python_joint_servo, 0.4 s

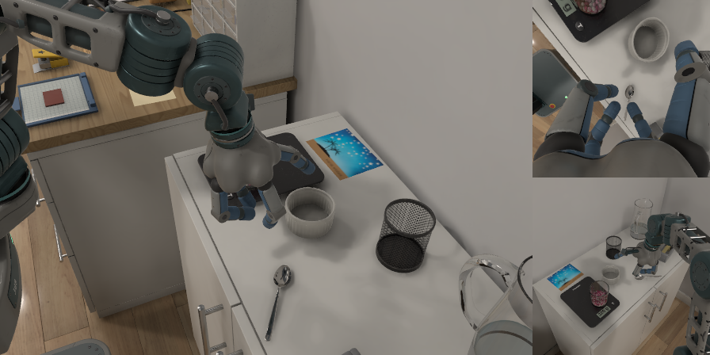R joints -38 75 15 97 -13 57 50, 559 -110 127, 20 0 -98, 25 -97 5, 29, tips 0 -20 158, 109 0 149, 0 28 159, -15 0 149. Torso joints 503. Camera 344 -627 709, 30 67 -68, 92 -40 1
arm.servo_j([-0.665, 1.305, 0.264, 1.699, -0.229, 1.001, 0.873])
arm.gripper.move(0.029)
arm.move_thumb(0.000, -0.020, 0.158)
arm.move_index(0.109, 0.000, 0.149)
arm.move_middle(0.000, 0.028, 0.159)
arm.move_ring(-0.015, 0.000, 0.149)
torso.move(0.503)

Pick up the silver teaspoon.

arm.servo_j([-0.555, 1.221, 0.465, 1.509, 0.096, 1.128, 0.108])
arm.gripper.move(0.021)
arm.move_index(0.114, 0.000, 0.145)
arm.move_middle(0.000, 0.020, 0.157)
arm.move_ring(-0.007, 0.000, 0.146)
